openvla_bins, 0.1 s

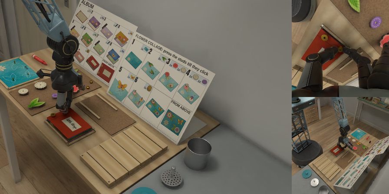R -311 36 1258, -10 80 59, 13 -58 80, 12, tips 0 -19 175, 30 124 158, 0 17 178, -30 122 159. Base. Camera 1666, 10 -80 -59

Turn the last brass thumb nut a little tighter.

128 128 128 125 150 144 0 128 131 127 128 126 129 128 125 125 128 125 130 128 128 128
